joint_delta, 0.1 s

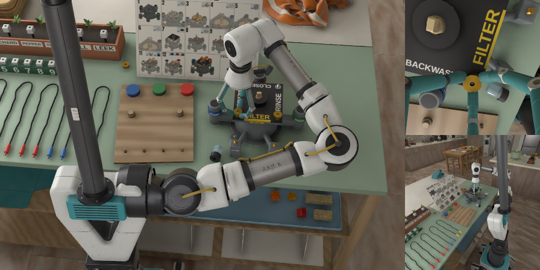R joints 145 77 -110 113 -74 105 54, 441 -346 134, 0 0 -100, -95 31 0, 18, tips 0 -15 198, 13 8 199, -13 8 199. Torso joints 176. Base. Camera -538 -305 1411, 57 4 -82, 4 -100 -2

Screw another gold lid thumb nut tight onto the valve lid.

R498501503499500502674505t500526490i469479484m530479484 B500500500
